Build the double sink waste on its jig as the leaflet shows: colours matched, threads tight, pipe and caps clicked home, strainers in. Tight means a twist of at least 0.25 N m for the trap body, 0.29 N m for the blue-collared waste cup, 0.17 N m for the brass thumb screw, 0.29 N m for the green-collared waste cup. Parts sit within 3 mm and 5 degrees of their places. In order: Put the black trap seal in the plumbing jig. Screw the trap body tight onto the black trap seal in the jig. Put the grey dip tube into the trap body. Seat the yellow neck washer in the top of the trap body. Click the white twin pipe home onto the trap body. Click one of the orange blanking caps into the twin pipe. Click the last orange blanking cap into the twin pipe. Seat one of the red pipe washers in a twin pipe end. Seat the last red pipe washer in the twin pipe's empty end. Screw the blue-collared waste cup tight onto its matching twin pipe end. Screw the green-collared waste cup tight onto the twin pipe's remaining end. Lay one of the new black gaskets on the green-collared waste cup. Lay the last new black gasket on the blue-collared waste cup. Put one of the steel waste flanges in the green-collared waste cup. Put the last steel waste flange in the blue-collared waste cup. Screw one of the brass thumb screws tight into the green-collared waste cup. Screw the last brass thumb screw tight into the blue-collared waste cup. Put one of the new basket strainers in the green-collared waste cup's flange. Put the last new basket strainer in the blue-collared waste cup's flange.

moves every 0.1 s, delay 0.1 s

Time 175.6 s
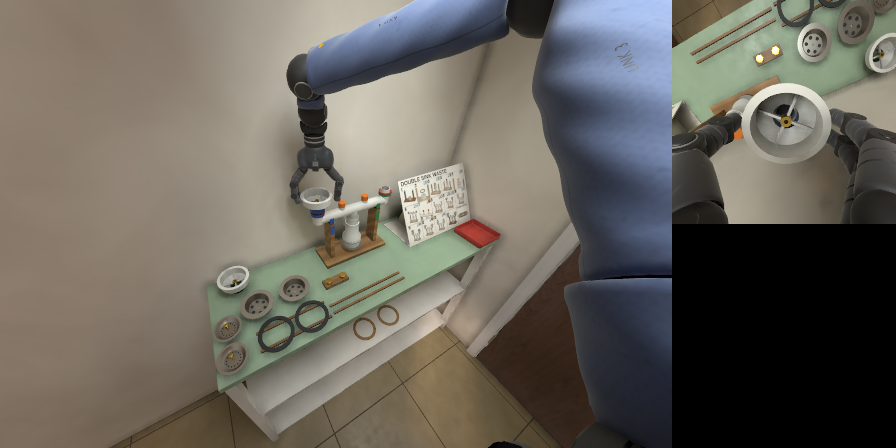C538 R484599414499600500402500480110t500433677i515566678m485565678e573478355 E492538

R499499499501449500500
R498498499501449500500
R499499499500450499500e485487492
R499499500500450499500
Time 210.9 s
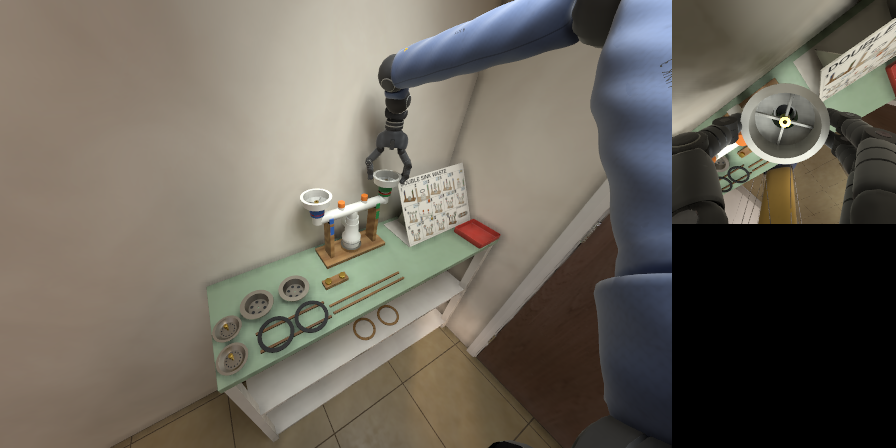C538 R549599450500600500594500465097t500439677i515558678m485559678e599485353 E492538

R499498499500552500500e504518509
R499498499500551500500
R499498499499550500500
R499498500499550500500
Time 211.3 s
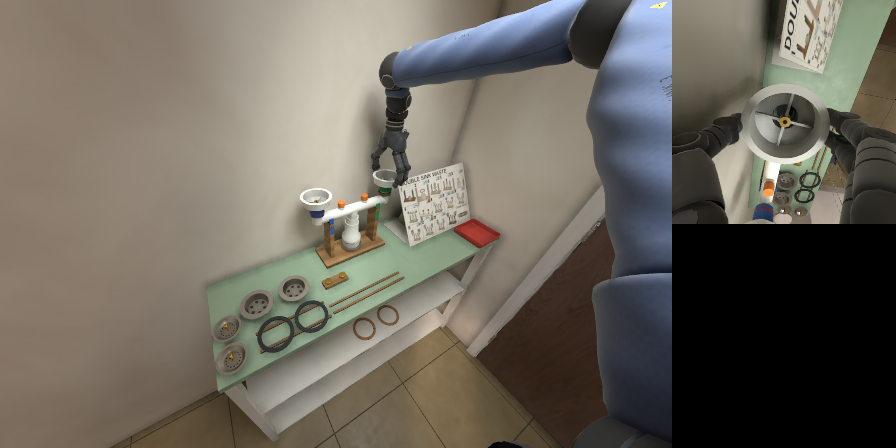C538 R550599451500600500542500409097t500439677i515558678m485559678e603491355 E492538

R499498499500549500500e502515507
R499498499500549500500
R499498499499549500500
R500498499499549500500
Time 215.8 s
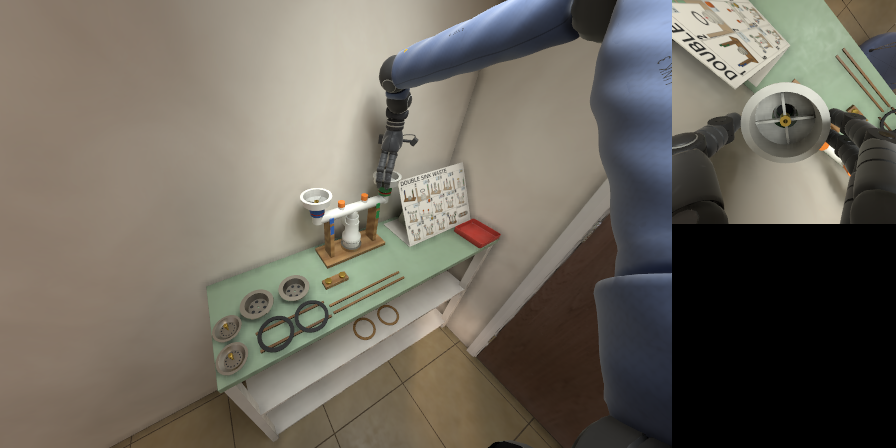C538 R550599451500600499480499402110t500433677i515566678m485566678e594479351 E492538

R498498498501453500500e494499502
R498498498500453500500e497503503
R499499498500453500500e497504504
R498499498501453499500e498504504
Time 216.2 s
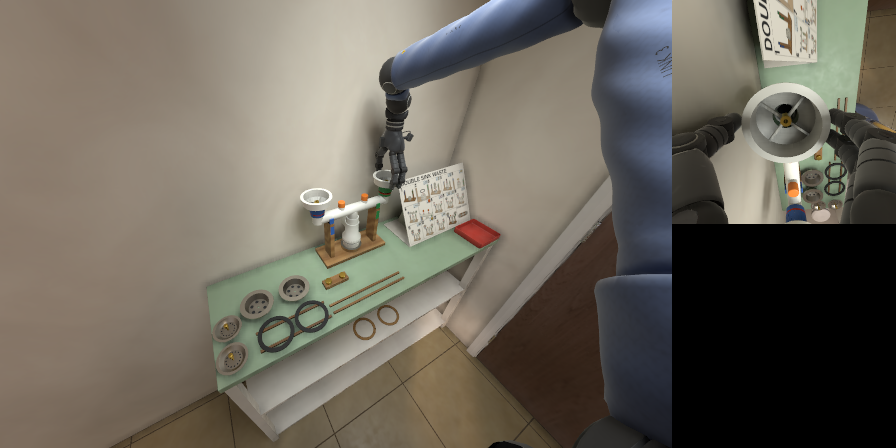C538 R550599451500600499550499413110t500433677i515566678m485566678e593478351 E492538

R498498498501453499500e498504503
R498497497500453500500e498504503
R499498498500453500500e498504503
R499498498500453500500e499504503
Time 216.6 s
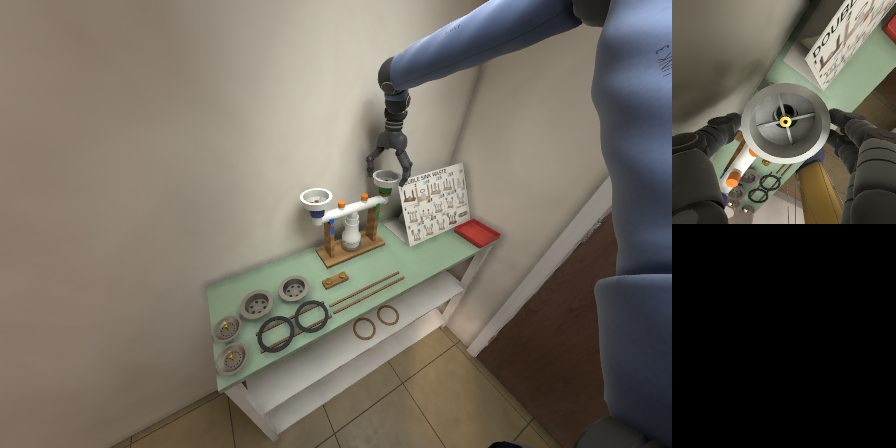C538 R549599450500600499594499467110t500433677i515566678m485566678e593477351 E492538

R499499498500452500500e499504503
R499499498500463500500e499504503
R499498498500483500500
R498498498500496500500
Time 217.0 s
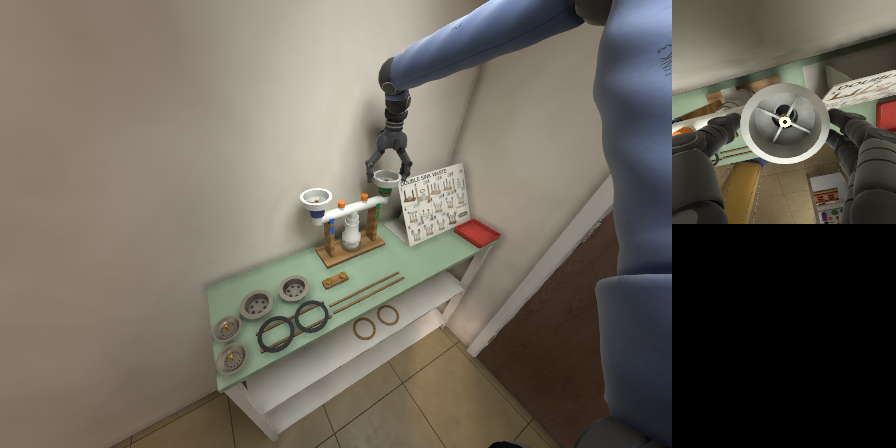C538 R549599450500600500597500526110t500433677i515566678m485566678e593477350 E492538

hold
hold
Rt500507500i500496500m500495500e502508505
R499498498501501500500
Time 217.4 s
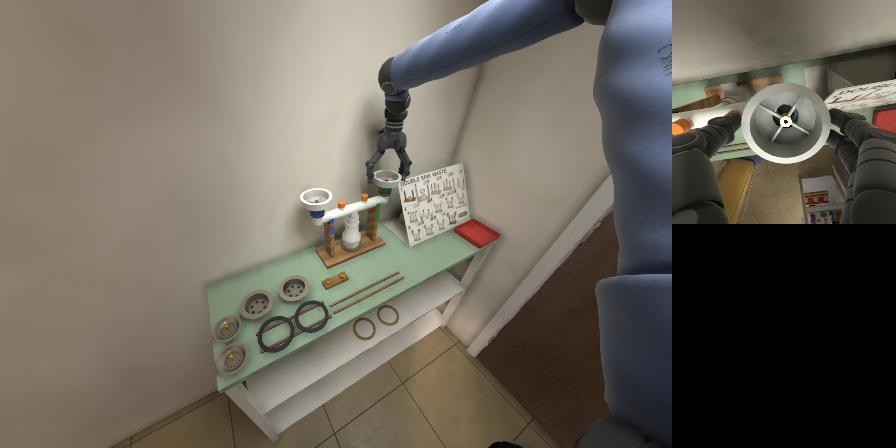C538 R549599450500600500596500527110t500433677i515566678m485566678e594478351 E492538

Rt500505500i500496500
Ri500495500m500495500
R499498499500501499500t500496500m500495500
R499498499500504500500t500497500i500501500m500500499
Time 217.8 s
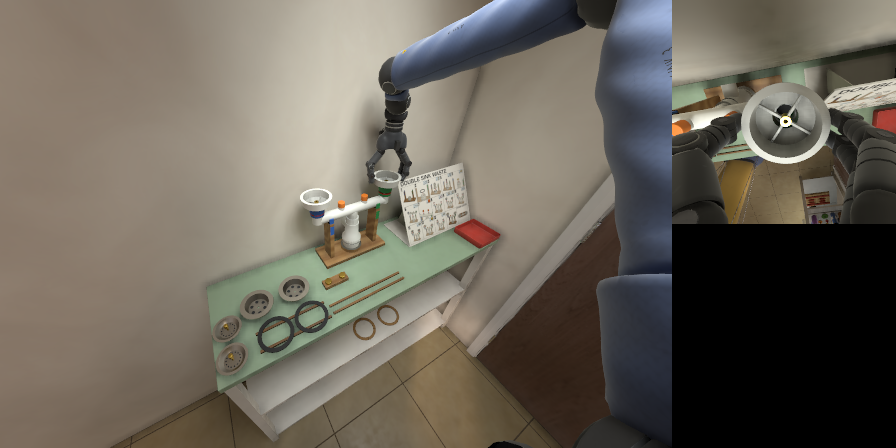C538 R549599450500600500597500526100t500438677i515561678m485561678e594478351 E492538

R499498499500517500500t500502500i500499500m500499500
R499498499500533500500t500508500i500495500m500495500
R499499499500544500500t500510500i500492500m500492500
R499499499500549500500
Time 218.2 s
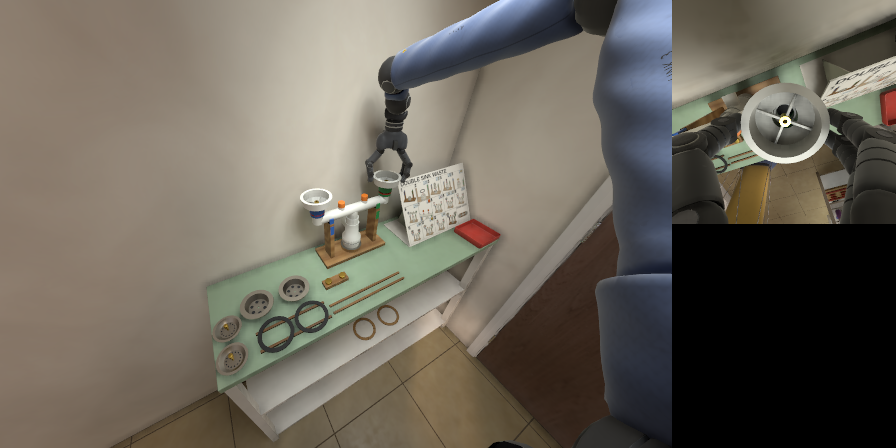C538 R549599450500600500600500492099t500438677i515560678m485561678e598483352 E492538

R500499499500551500500t500510500i500491500m500489500
R499499499500552500500
R499498499499552500500
R499499499499552500500
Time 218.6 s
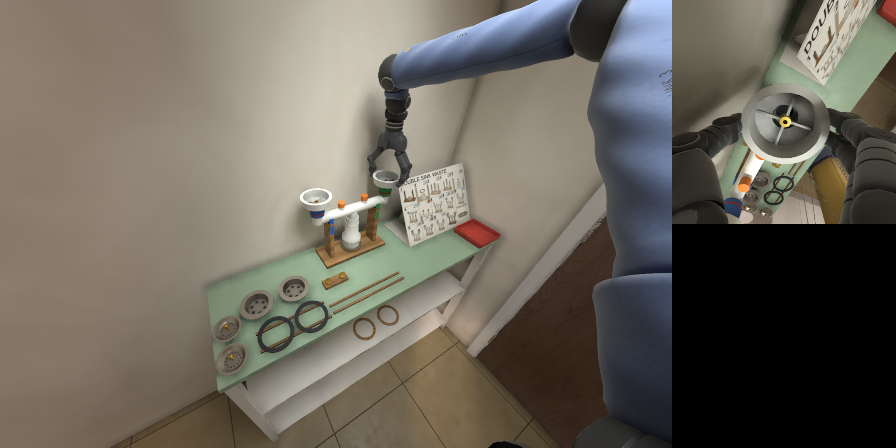C538 R549600450500600500565500424097t500439676i515558678m485559678e602490355 E492538

R499498499500551500500e504517507
R500498499500550500500
R500498499499549500500
R499499499499549500500e501515507
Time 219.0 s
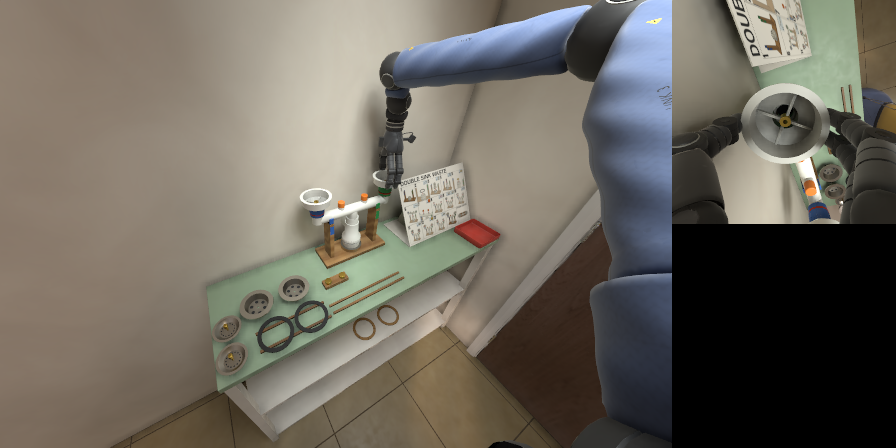C538 R550599451500600500495500400097t500439676i515558678m485559678e606497357 E492538

R499499499499549500500
R500498498499549500500
R500498498500549500500e502514505
R499498498500549500500
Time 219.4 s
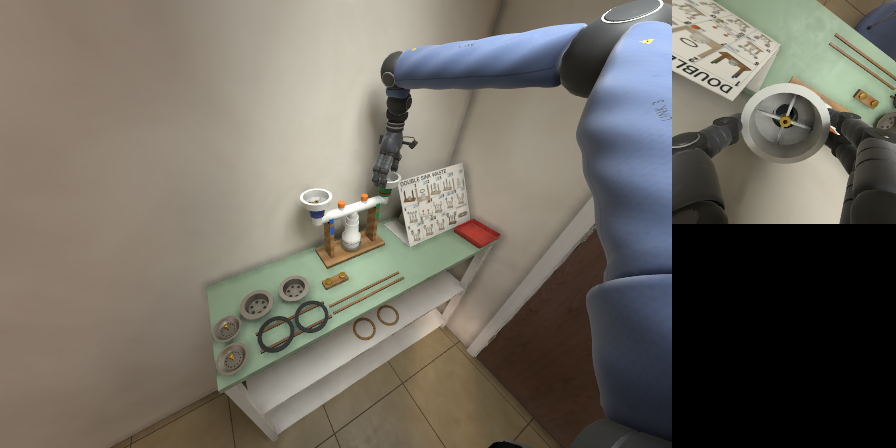C538 R550600450500600500429500430097t500439676i515558678m485559678e608501358 E492538

R499498498499548501500
R499499498499547501500e501510504
R499498498500547501500e499504503
R499498498500548501500e499503502
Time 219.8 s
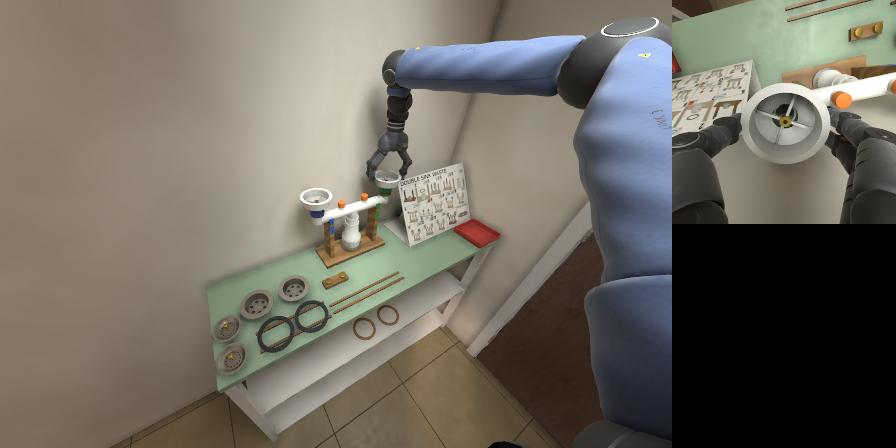C538 R550600450500600500400500495097t500439676i515558678m485559678e610504359 E492538

R499498498500548501500e499504502
R499498498500547501500e500504502
R499498498500547501500e500504502
R499498498500547501500e500504502
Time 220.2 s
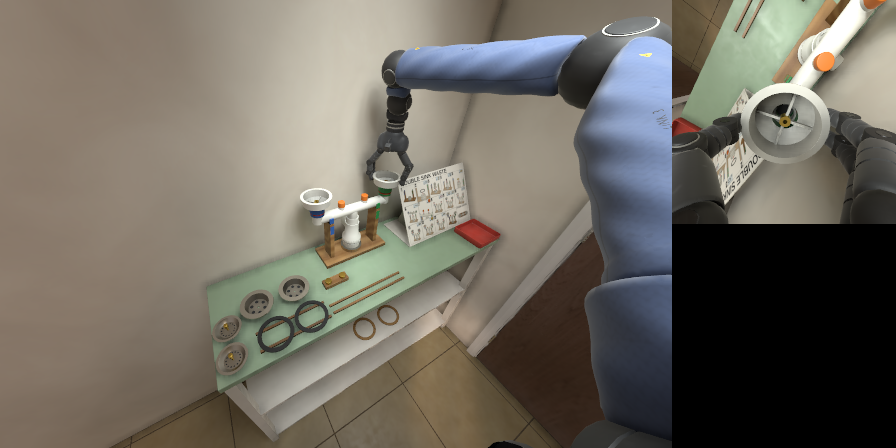C538 R550600450500600500422500562097t500439676i515558678m485559678e610504359 E492538

R499498498500547501500e500504501
R499498498501547501500e500503501
R499498498501546501500e501503501
R499498498501530500500
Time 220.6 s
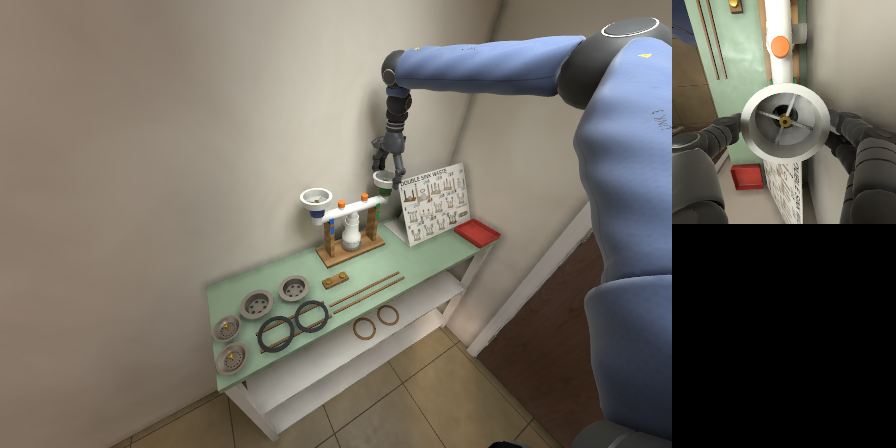C538 R550600449500600500481500598097t500439676i515558678m485559678e610504359 E492538

R499498498501511500500
hold
hold
Rt500506500i500496500m500494500e498498500
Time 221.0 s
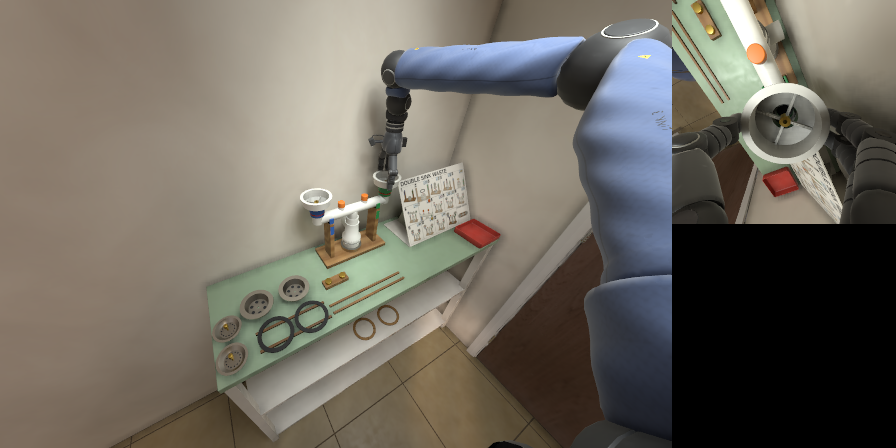C538 R550600449500600500499500600097t500439676i515558678m485559678e610505359 E492538

Rt500501500i500499500m500499500
R499498498501499500500t500499500i500501500m500501500e496495500
R500498498501496500500t500497500i500502500m500502500e497496500
R500498498501482500500t500496500i500503500m500503500e498500501
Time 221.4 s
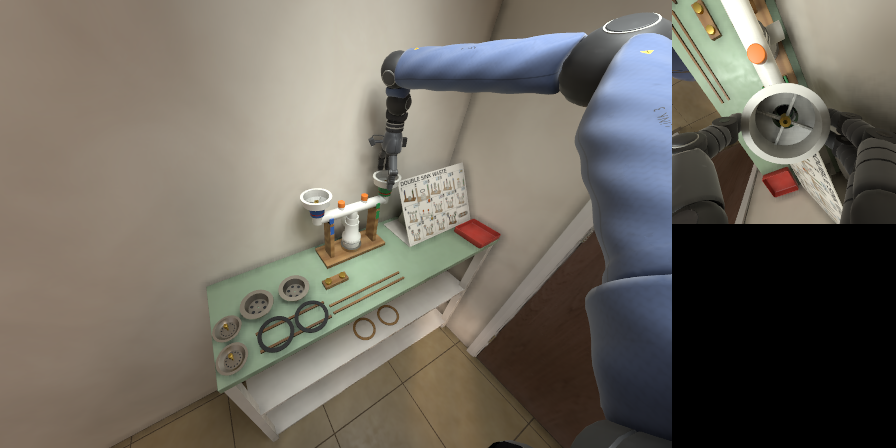C538 R550600449500600500498500600100t500438676i515560678m485561678e609502358 E492538

R500499498500466500500t500495500i500506500m500505500
R500498499500456500500i500506500
R499497499501452500500t500498500e494492500
R499498499501451500500i500501500
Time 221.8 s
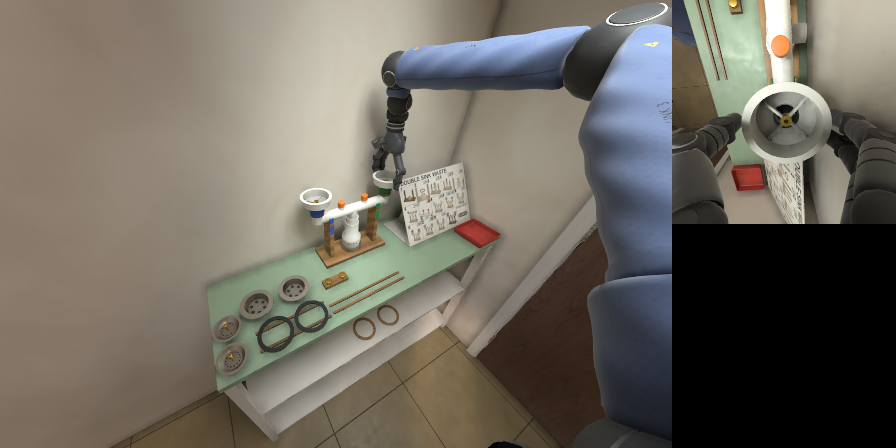C538 R550600449499600500449500586110t500433676i515566678m485565678e609499357 E492538

R499498499501451500500e493491499
R500499500500451500500i500499500
R500497500500451499500
R500498500501451499500e489489499
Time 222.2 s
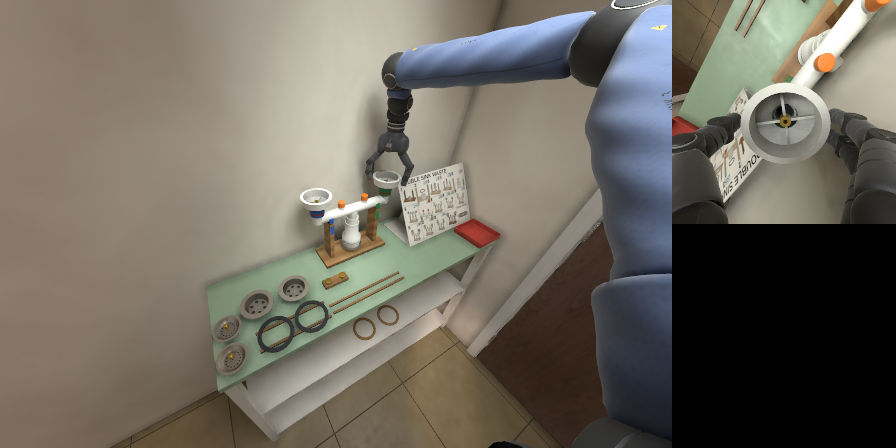C538 R550600450499600500404499528110t500433676i515566678m485566678e606494356 E492538

R498498499501451500500
R498498499500451500500
R499499499500450500500e486489500
R499498500501449500500
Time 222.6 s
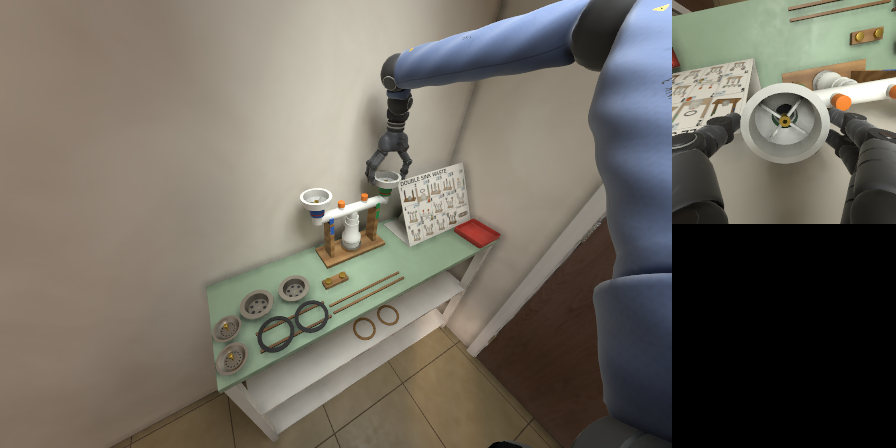C538 R550600450499600499410499455110t500433676i515566678m485566678e602488354 E492538

R498497499501449499500
R498498499501449499500e483488498
R498498499500449500500
R498498499500451500500
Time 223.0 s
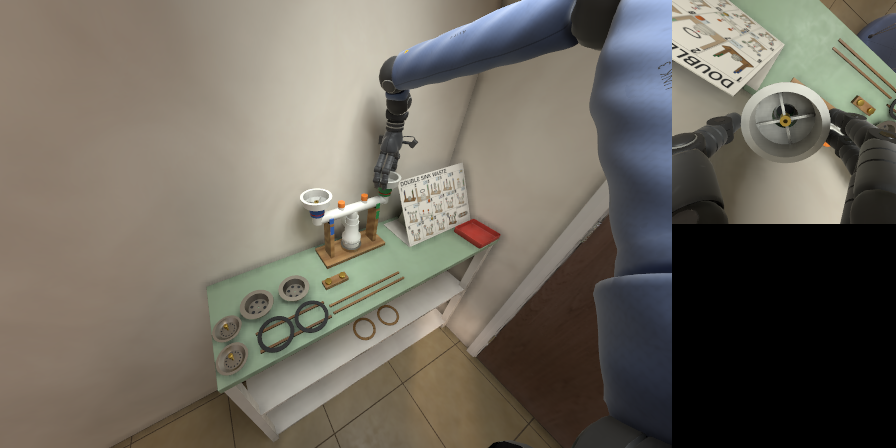C538 R550600451500600499467499405110t500433676i515566678m485566678e595481352 E492538

R498498499501453500500
R499499498501453500500e494498502
R499498498501453500500e498503503
R498498498500453500500e498505504
